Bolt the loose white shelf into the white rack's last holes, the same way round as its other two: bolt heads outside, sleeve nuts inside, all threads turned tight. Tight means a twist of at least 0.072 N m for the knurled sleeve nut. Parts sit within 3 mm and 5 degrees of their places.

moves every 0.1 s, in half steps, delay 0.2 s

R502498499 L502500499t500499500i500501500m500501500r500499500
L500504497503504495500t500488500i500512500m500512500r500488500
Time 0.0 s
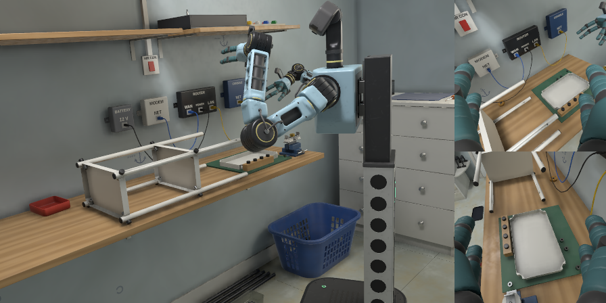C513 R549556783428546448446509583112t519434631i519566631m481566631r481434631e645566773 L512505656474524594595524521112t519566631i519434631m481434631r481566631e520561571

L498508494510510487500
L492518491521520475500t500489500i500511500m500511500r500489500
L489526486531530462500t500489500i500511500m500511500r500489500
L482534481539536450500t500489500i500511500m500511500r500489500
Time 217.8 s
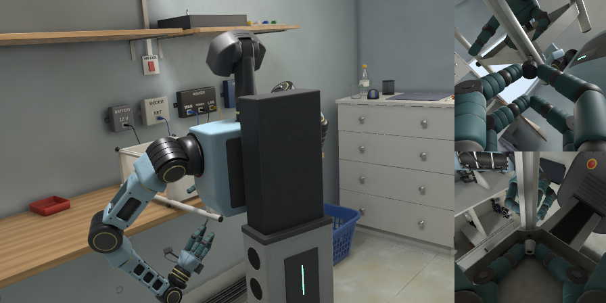C513 R477620589481569430554567551112t519408615i519592615m481511632r481487633e551541639 L473637573558433546494440420012t519513631i519485631m481494627r481506627e408609524

hold
hold
hold
hold
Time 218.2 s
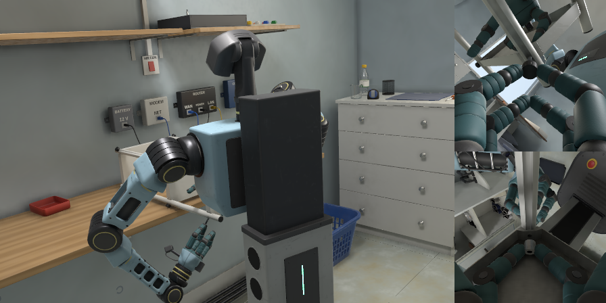C513 R477620589481569430554567551112t519408615i519592615m481511632r481487633e551541639 L473637573558433546494440420012t519513631i519485631m481494627r481506627e408609524

hold
L499500498
hold
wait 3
L504496502
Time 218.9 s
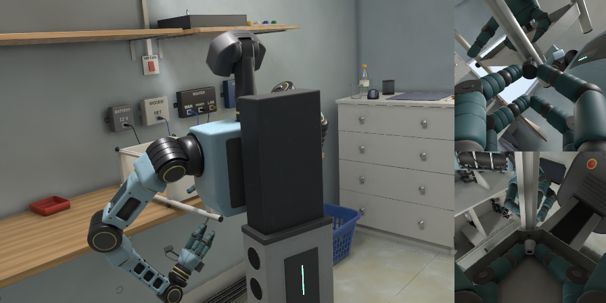C513 R477620589481569430554567551112t519408615i519592615m481511632r481487633e551541639 L473637573558433546494440420012t519513631i519485631m481494627r481506627e408609524

L507492505
L509488508
L509488508
L509488508
L509488508
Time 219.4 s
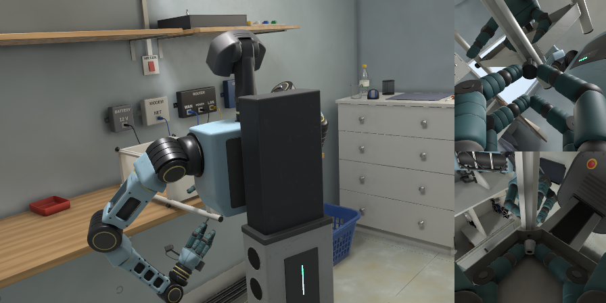C513 R477620589481569430554567551112t519408615i519592615m481511632r481487633e551541639 L474636574558433546494440420012t519513631i519485631m481494627r481506627e408609524

L509488508
L508490506
L507492505
hold
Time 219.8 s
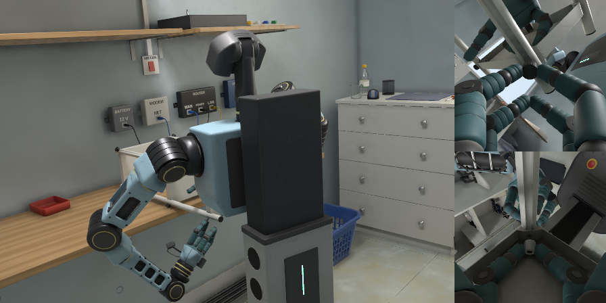C513 R477620589481569430554567551112t519408615i519592615m481511632r481487633e551541639 L475634575558433546494440420012t519513631i519486631m481494627r481506627e408609525

hold
hold
hold
R502502496 L504496499499498496500
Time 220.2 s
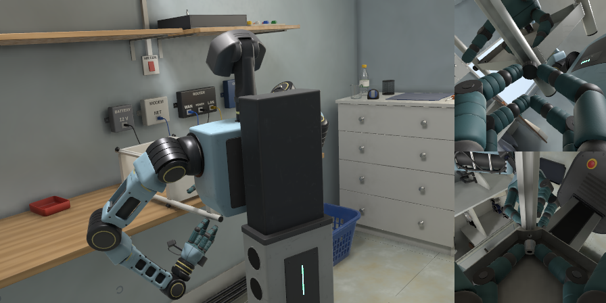C513 R477620589481569430554567551112t519408615i519592615m481511632r481487633e551541639 L476633576558433546494440420012t519513631i519486631m481494627r481506627e407608525

R501504494497500500500 L507494499499496493500
L508494501
R501504494
R499504496 L503498500
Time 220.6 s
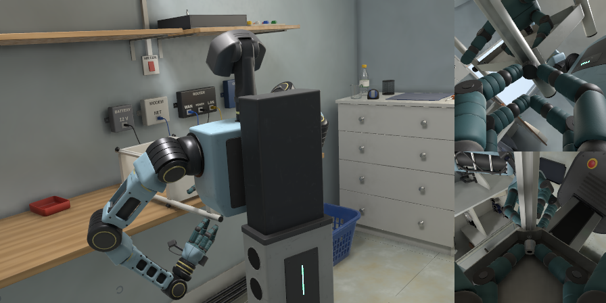C513 R476621589481568430554567551112t519408615i519592615m481511632r481487633e551542639 L476633576555431547494440420012t519513631i519486631m481494627r481506627e408609524

R498504494
R498504494
R498504494
R499504496
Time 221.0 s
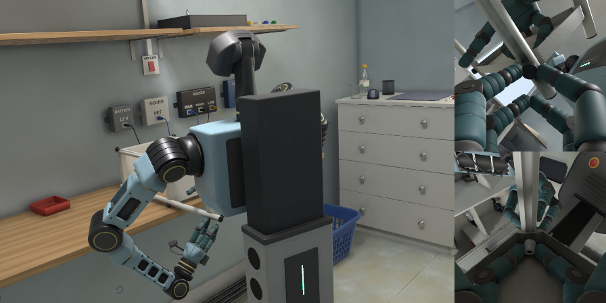C513 R476622588481568429554568551112t519408615i519592615m481511632r481487633e550543640 L476633576555431548494440420012t519513631i519486631m481494627r481506627e408609525

R499504496 L502500499504494505500
L501504504525466524500
L500506510546434547500
L498508517566408565500
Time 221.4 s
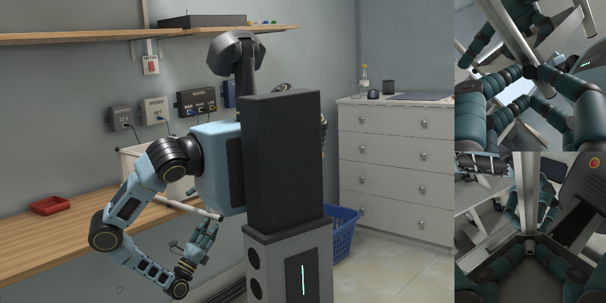C513 R476622588481568429554568551112t519408615i519592615m481512632r481487632e549543640 L476633576555431548498442419012t519513631i519486631m481494627r481506627e408609524

L494506518574396574500
L490504519579390577500
L488500517580388579500e511512473
L484498515580388579500e510510474
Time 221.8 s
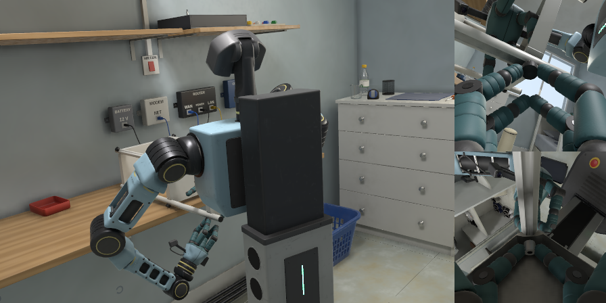C513 R476622588481568429554568551112t519408615i519592615m481512632r481487632e549543640 L476634579554432551555483418012t519513631i519486631m481494627r481506627e410612520

L485494513579388580500e508510472
L484492508577388579500e510508468
L483488504579386577500
L483486501580386579500
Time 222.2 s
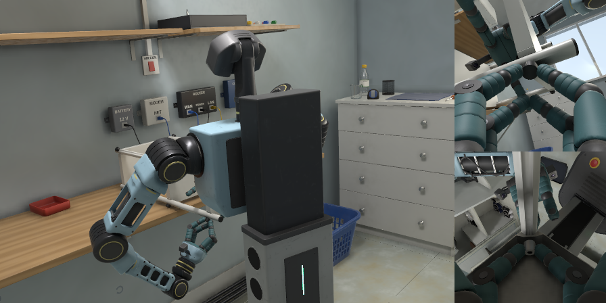C513 R476622588481568429554568551112t519408615i519592615m481511632r481487632e549543640 L473634581551432553586540468012t519513631i519486631m481494627r481506627e412613515

L485484497580386579500
L486482493579388580500
L488482489579388580500
L493482485579388580500
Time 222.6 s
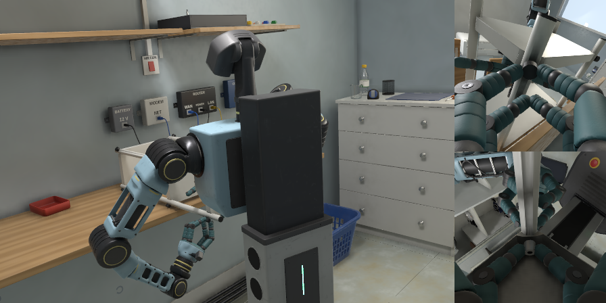C513 R476622588481568429554568551112t519408615i519592615m481511632r481487632e549543640 L470631581547429552552570548012t519513631i519486631m481494627r481506627e414615510

L496484483580388579500e516506469
L502486480580388579500e518508472
L505488481580388579500e520508471
R500500497 L510490481579388577500e524510470
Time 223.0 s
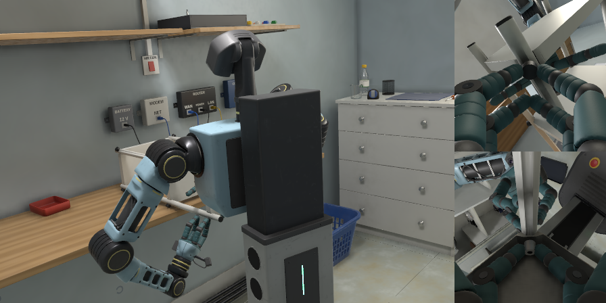C513 R476622588481568429554568551112t519408615i519592615m481511632r481487632e549543640 L469629579547427550493553585012t519513631i519486631m481494627r481506627e416615504

L513492481579388577500
L516496482582388578500
L519500485580388579500
L521502488580386579500
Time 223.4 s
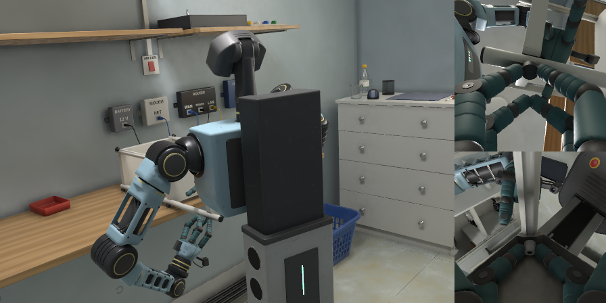C513 R476622587481568429554568551112t519408615i519592615m481511632r481487632e549543640 L471628576549426546426493567012t519513631i519486631m481494627r481506627e420617499

L521506491580386579500
L522508495580388579500e543514477
L522512498580388579500e546514480
L520512502580388579500
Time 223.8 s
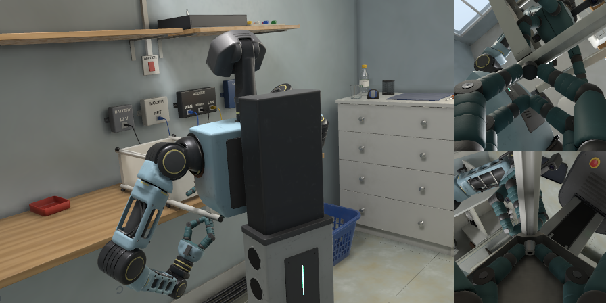C513 R476622587481568429554568551112t519408615i519592615m481512632r481487632e549543640 L474629574552428545418443503012t519513631i519486631m481494627r481506627e427619494

L518514506576394574500
L512510505557422557500
L508506504535454533500e533510493
L504502502514480514500
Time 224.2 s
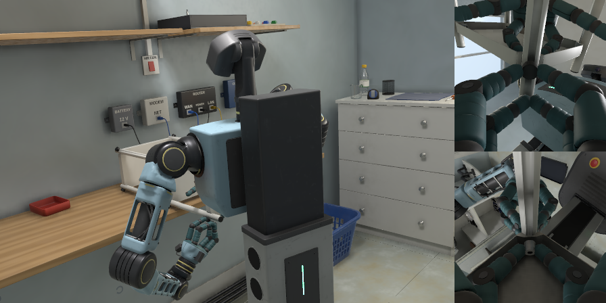C513 R476622587481568429554568551112t519408615i519592615m481512632r481487632e549543640 L476631575554430546453429447012t519513631i519486631m481494627r481506627e434621492

R500502497
hold
hold
R502500499 L502500499
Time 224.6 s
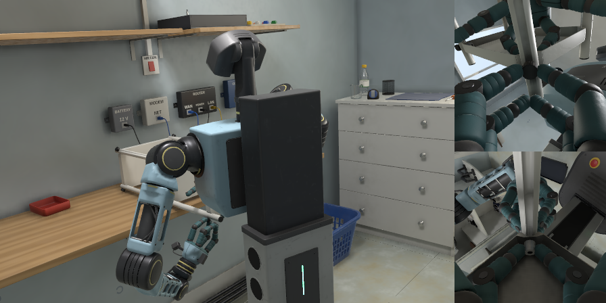C513 R476622587481568429554568551112t519408615i519592615m481512632r481487632e549543640 L476632575554430546462430439012t519513631i519486631m481494627r481506627e436622491

L500500497
L499502496
R502498499 L497502497
L497502497
hold
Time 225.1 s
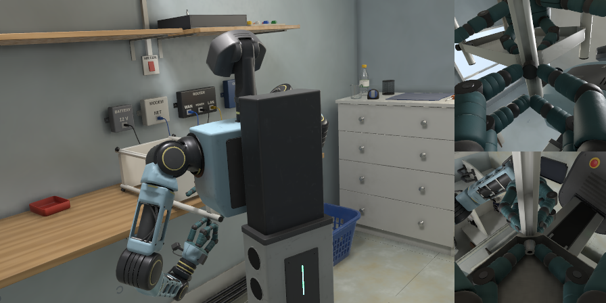C513 R476622587481568429554568551112t519408615i519592615m481512632r481487632e549544640 L476632575554430546462430439012t519513631i519486631m481494627r481506627e436622491

hold
Lt500491497i500515494m500507497r500493497
Lt500497499i500505498m500502499r500498499
Lt500501500i500499500m500499500r500501500
Lt500503500i500497500m500497500r500503500
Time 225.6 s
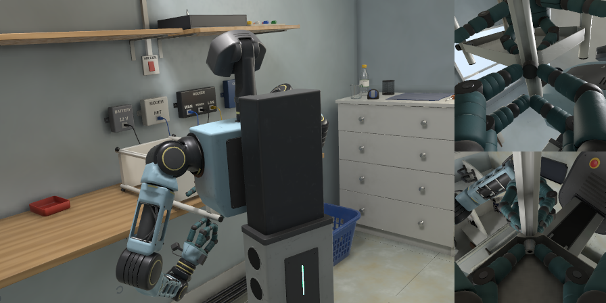C513 R476622587481568429554568551112t519408615i519592615m481512632r481487632e549543640 L476632575555430546462430439013t519514631i519484631m481494628r481506628e436622491

Lt500505500i500496500m500495500r500505500
Lt500506500i500494500m500491502r500509502
Lm500490503r500510503
Lt500502500i500499500m500492503r500509503
